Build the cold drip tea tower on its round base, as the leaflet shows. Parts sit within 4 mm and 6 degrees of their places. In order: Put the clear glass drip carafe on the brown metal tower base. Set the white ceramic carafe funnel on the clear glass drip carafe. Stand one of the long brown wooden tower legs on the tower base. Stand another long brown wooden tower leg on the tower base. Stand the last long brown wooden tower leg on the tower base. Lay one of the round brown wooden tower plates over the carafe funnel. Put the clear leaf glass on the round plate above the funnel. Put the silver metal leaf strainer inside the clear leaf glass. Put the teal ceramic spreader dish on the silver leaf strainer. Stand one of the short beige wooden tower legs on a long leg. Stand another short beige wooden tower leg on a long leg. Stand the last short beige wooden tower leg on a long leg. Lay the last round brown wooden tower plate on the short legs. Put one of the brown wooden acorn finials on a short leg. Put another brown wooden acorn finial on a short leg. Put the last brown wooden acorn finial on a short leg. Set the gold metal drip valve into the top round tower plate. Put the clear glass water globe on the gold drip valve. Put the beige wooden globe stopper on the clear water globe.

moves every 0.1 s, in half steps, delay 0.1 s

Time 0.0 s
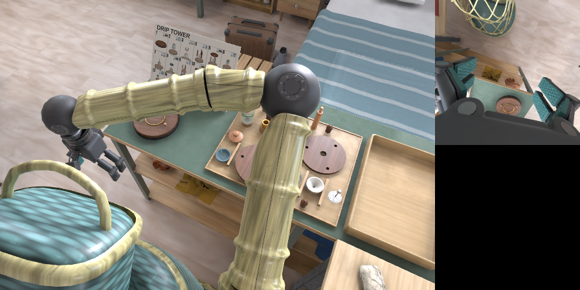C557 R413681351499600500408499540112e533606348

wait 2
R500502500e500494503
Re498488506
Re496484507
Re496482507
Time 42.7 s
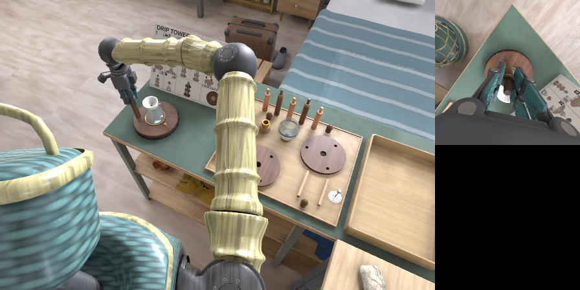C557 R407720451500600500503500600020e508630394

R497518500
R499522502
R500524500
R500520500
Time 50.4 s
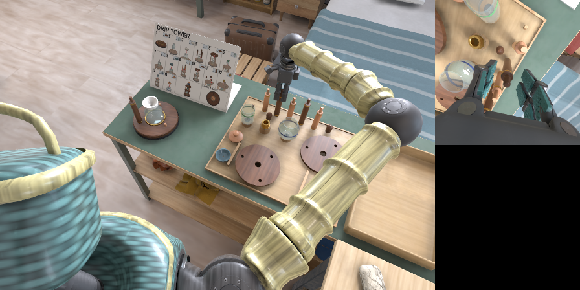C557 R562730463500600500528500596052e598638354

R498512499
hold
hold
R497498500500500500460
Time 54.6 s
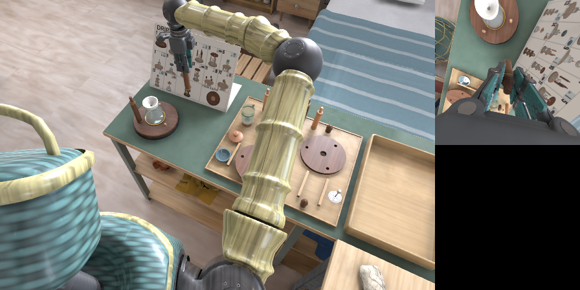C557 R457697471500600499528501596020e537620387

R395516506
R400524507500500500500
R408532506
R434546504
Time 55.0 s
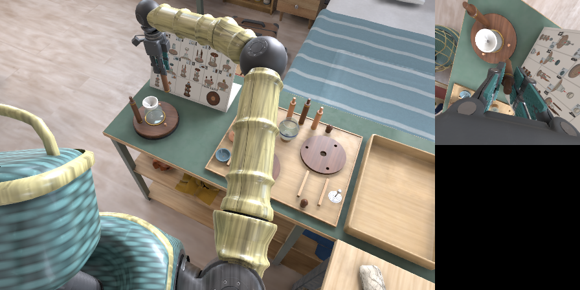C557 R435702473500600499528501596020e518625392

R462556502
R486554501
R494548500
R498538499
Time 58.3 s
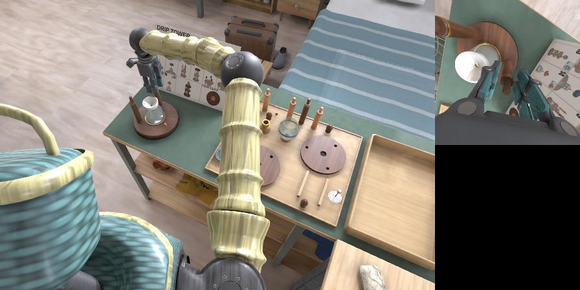C557 R427727473500600499528501596035e513637395

R500484500
R500472500
R500458500
R500446497
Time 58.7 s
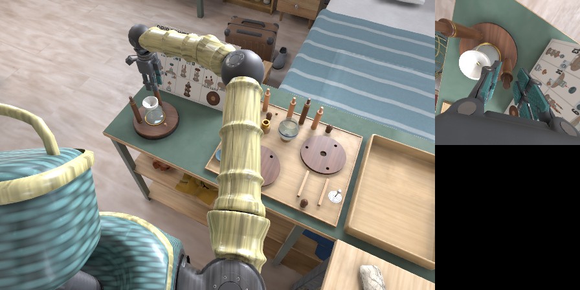C557 R427722473500600499528501596035e513636395

R508438496
R524438497500502500500
R548448493
R574462489500504500500
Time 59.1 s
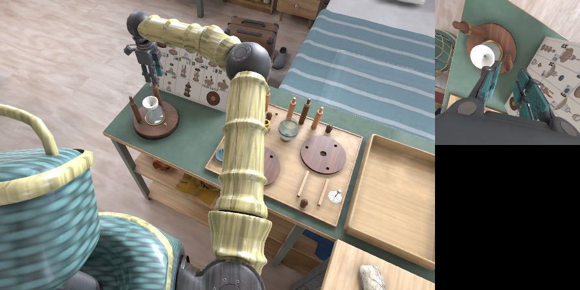C557 R433708472500600500529500596035e520627392

R593474486500504500503
R599480484500504500500
R601486483498504499500
R605488484498506499500
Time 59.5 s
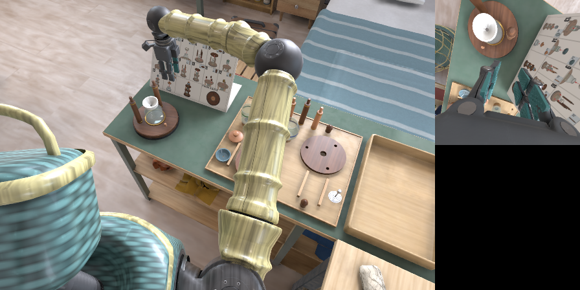C557 R454704469500600501532500595038e539622387

R607492485497506500500
R605492484497506500500
R604492485498504499503
R604494485500504500500
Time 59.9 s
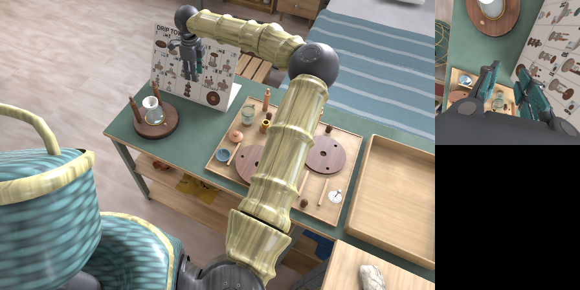C557 R478702466500600500536500593038e558620379

R602496484500506500505
R602494484498506499500
R604494485498504499506
R602496484498504499500
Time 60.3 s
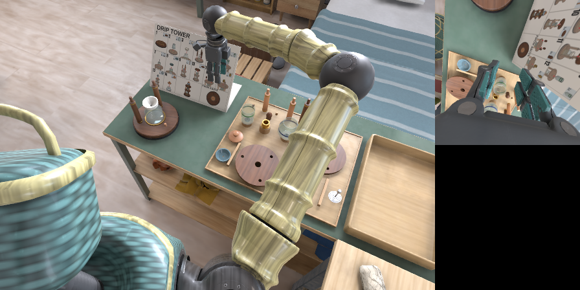C557 R501701463500600500539500592044e574620370

R604496483500506500500
R604494485500506500500
R604492485
R602494484500504497503
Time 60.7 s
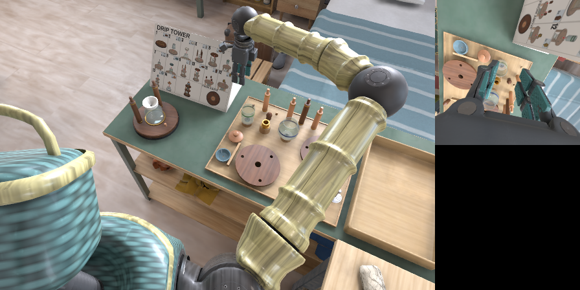C557 R524700459499600500543500591044e588621359

R602496484500506497500
R602494484500506500500
R604494485500506500500
R604496485e545520456
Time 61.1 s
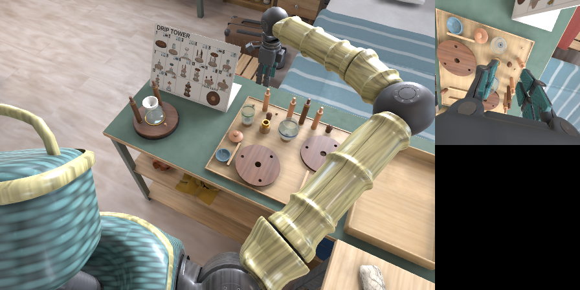C557 R548699456499600500547500588047e599622348

R602498484498504499503e542520457
R602502484498506499500
R599504484500506500500
R597510485501504498500
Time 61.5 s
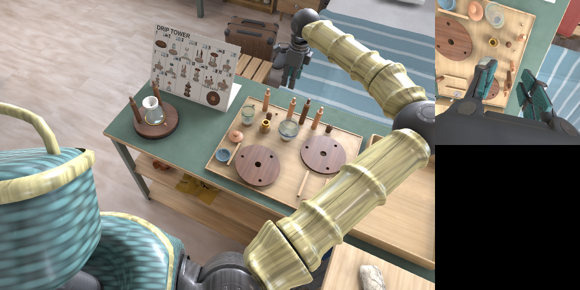C557 R571699452499600500550501587050e607627339

R590516487501504498500
R574526489
R548536493498502499500
R521542497
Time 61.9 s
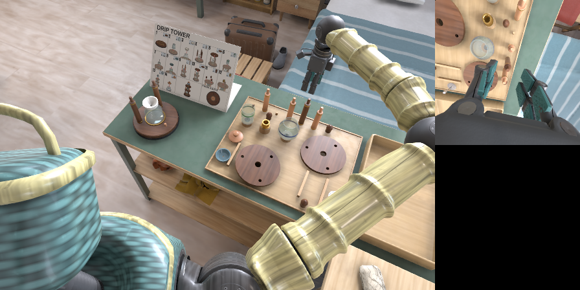C557 R587705450499600500552500586050e612630334

R503540500
R498530499
R497520497
R498512499
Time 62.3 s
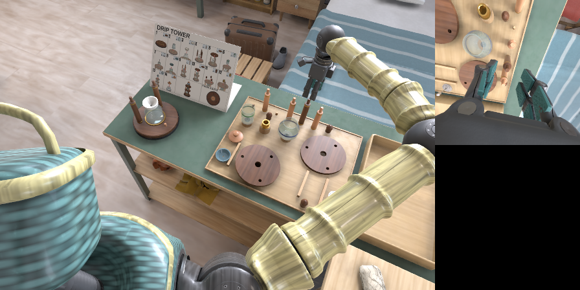C557 R588713450500600500552500586050e612633334

R497504500
hold
hold
hold
hold
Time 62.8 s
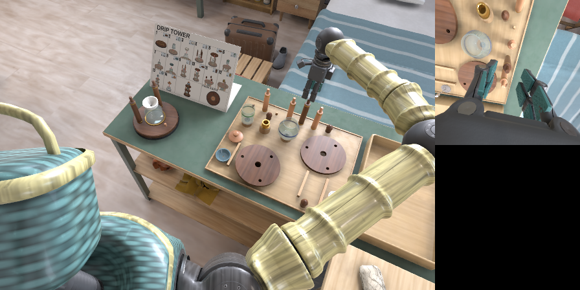C557 R588713450500600500552500586050e612633334

hold
R497498500
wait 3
R498506499
R498516499
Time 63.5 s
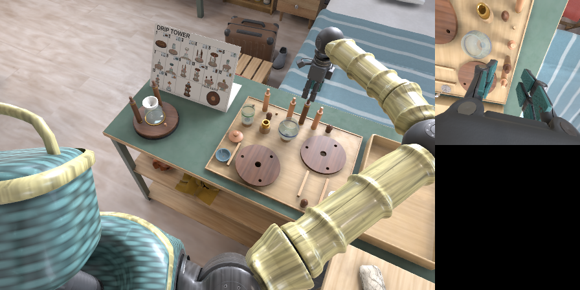C557 R588714450500600500552500586050e612633335

R500536500
R500552500
R500558500
R498550499
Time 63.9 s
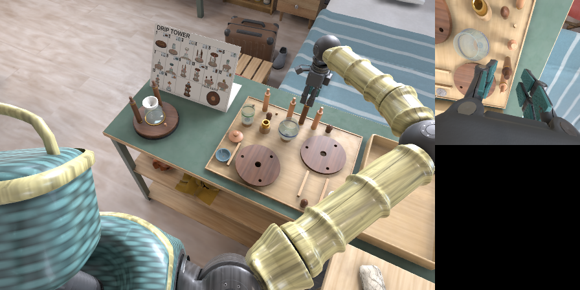C557 R588724450500600499552500586050e611636336

R498540499
R497532500
R497520500
R498510499
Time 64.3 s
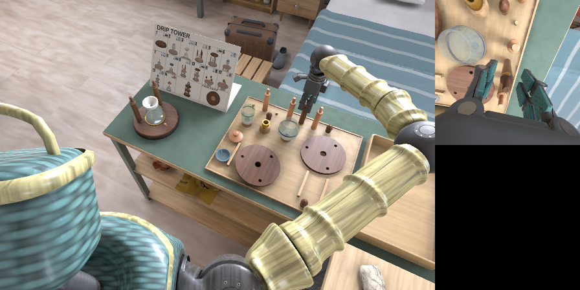C557 R588731450500600499552500586050e611638337

hold
R498500499
R497498500500500500460
R497498500500500500460
R500498500500500500460
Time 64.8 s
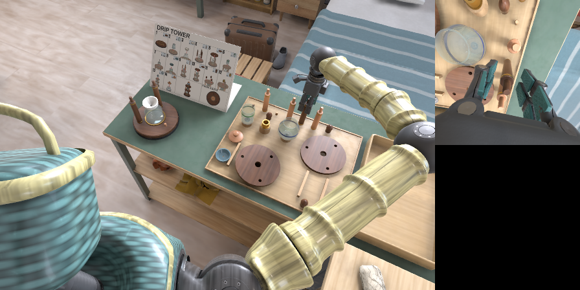C557 R588732450500600500552500586050e611639338

R500498500500500500461
R498500499
hold
hold
